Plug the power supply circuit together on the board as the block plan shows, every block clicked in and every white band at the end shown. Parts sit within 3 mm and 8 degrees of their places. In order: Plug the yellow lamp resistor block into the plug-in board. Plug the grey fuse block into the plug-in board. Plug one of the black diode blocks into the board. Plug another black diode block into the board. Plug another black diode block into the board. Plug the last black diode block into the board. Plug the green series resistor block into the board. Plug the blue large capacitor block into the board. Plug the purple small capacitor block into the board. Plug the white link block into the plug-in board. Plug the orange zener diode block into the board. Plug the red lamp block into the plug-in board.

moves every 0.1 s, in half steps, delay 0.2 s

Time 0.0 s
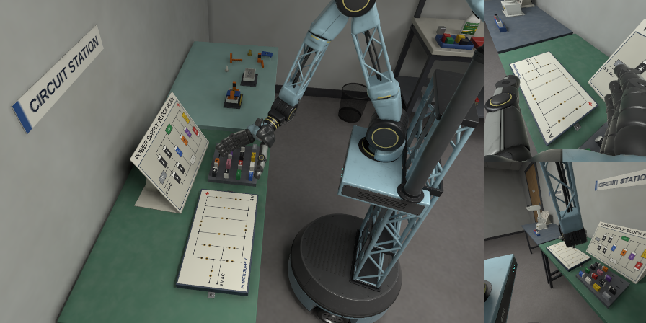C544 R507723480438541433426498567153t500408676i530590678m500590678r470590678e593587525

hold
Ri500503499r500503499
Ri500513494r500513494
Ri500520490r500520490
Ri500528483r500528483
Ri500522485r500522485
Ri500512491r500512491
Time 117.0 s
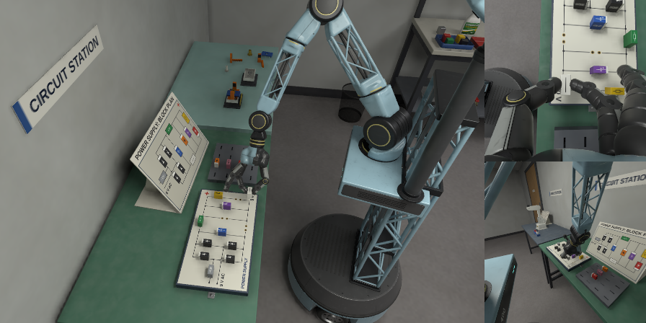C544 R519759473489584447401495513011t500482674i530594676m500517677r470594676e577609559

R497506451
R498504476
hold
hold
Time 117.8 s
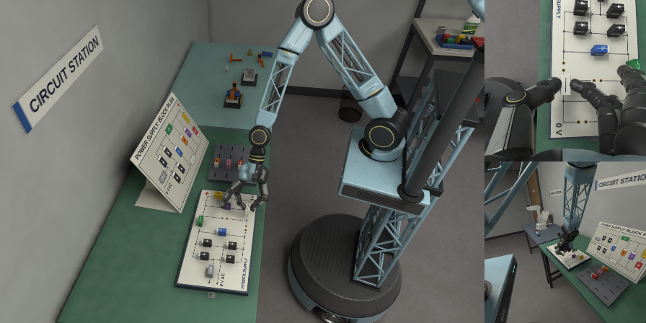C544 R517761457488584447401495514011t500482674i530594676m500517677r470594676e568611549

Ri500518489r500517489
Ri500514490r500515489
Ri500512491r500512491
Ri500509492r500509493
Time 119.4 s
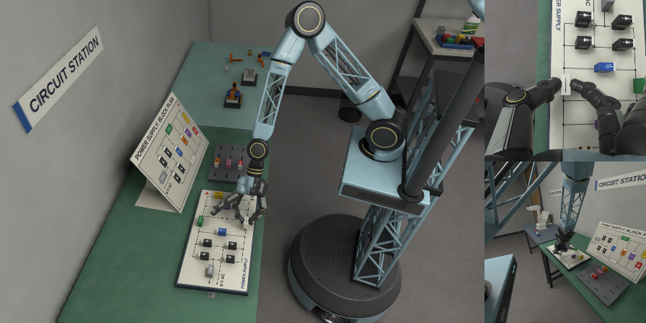C544 R516767445488584447401495514011t500482674i530626655m500517677r470626656e559616540

R500520502
R502520500
R502520500
R500518500
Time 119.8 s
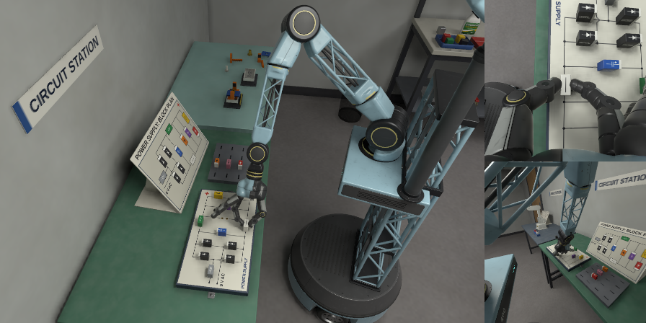C544 R516772445488584447401495514011t500482674i530626655m500517677r470626656e556619541

R500520500
R500516500
R500510500
R500504500
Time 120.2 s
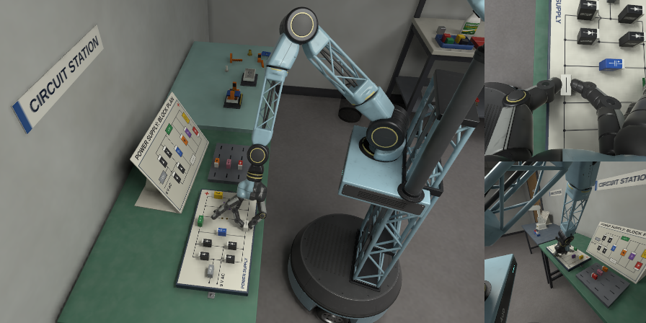C544 R516773445488584447401494514011t500483674i530626655m500517676r470626656e555621542

R500500500
R500496500
hold
R502496500
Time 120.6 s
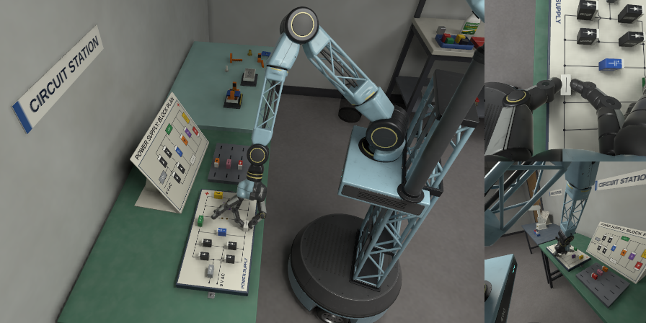C544 R516773445488584447401495514011t500483674i530626655m500517677r470626656e555621541

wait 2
R500498500t500515494m500477490
Rt500499500m500499500
R500500500m500501500
hold
R502498500t500500499
R502492500t500499500m500500499
R500476500t500498500m500501500
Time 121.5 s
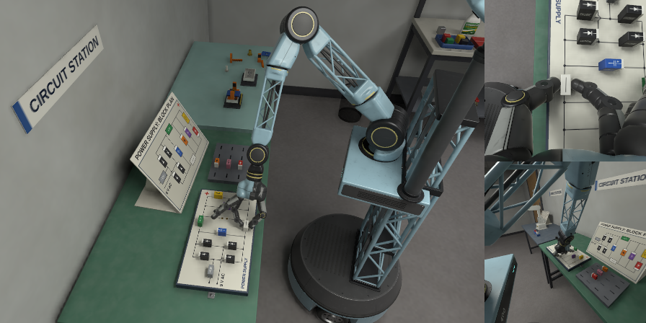C544 R516773445488584447401495514016t500480675i530626655m500519677r470626656e555620541

R500458502t500498500
R497442513500512500500
R492436529500524500500t500498500i500499501m500501500r500499501
R487448550498534500500t500498501m500502501
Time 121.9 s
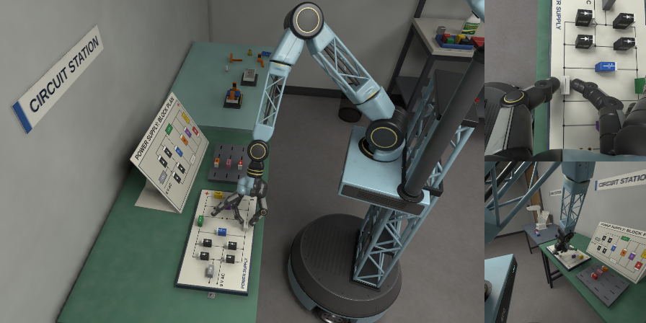C544 R516766445487584447401494515018t500479675i530626655m500520677r470626656e559616541

R483470566498538500500t500497501
R479488575496540499500i500499501
R481496574496538501500
R481500574496538501500
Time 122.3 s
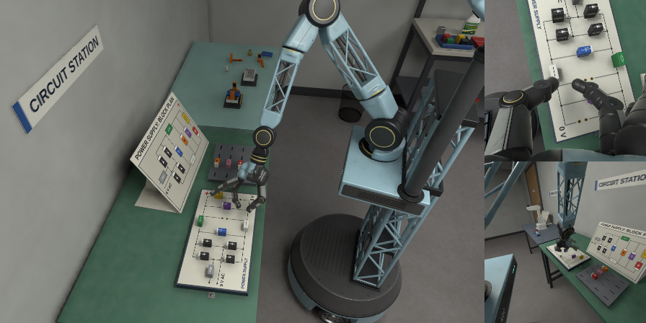C544 R513757456475584451408495539022t500477675i530625656m500522678r470625657e571607544

R481500574498540500500
R478500573500540502500
R478500573500540502500
R478500573500540500500
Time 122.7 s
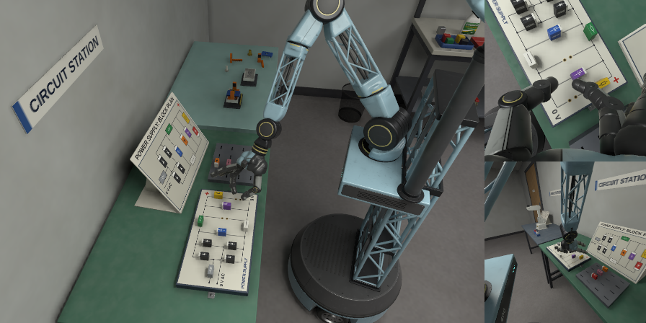C544 R508757472461582458423496563023t500476676i530625657m500522678r470625657e577606553

R477500575500540500500
R478500573502540500500
R478500573502540500500
R478500571501540498500
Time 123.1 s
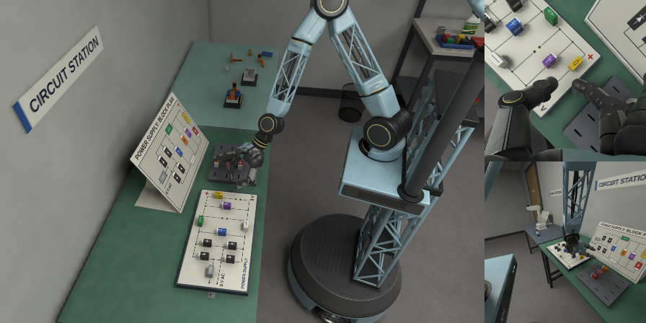C544 R503757487451582471444496583023t500476676i530625657m500522678r470625657e581605557

R478500571503540497500
R476498572503540497500
R475498570503540495500
R476498572503538495500
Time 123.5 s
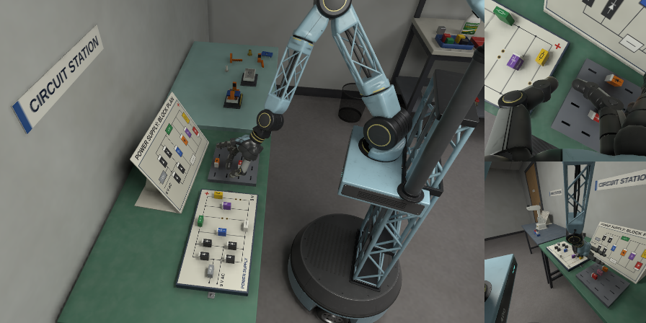C544 R498757503447583487470496595023t500476676i530625657m500522678r470625657e583603554

R476500572503538495500
R476504572501540496500
R476504572501538498500e485502481
R480506562501526498500e489506496
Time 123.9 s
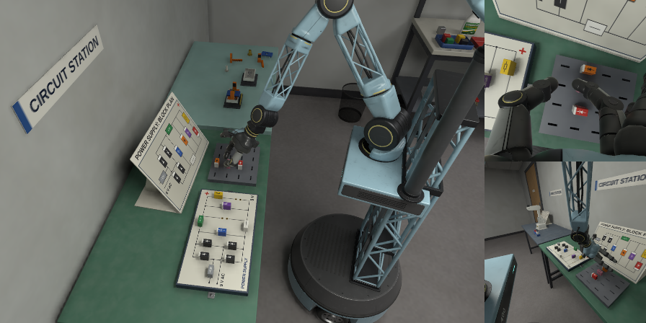C544 R493757518448585502497496600023t500476676i530625657m500522678r470625657e582599547

R485508549502512500500e491508506
R492506527502504500500e495506505
R496502509e498504500
hold
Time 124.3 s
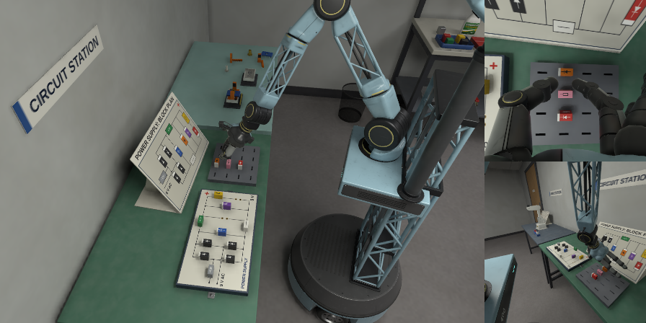C544 R489759531450586510513496599023t500476676i530625657m500522678r470625657e580600546

hold
R494504499t500498500m500502500
R486512501t500495500m500506500
R478522501t500491500m500509500
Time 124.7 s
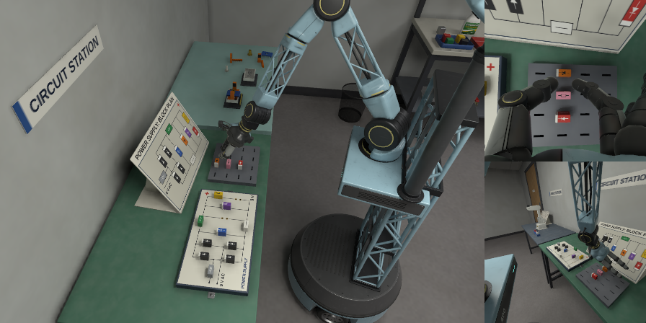C544 R489759531450586511513495599023t500476676i530625657m500522678r470625657e580601546

R474530504t500491500m500509500
R474534504
R480538503498500500500
R488534501
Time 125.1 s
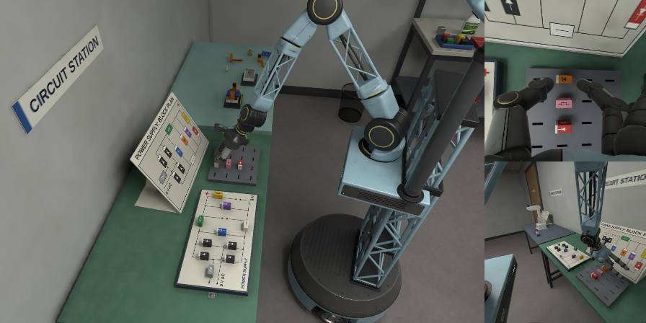C544 R484764531450586511513495599040t500467676i530625657m500531678r470625657e576605548

R496530501
R500526500
R500524500500500502500
R500520500
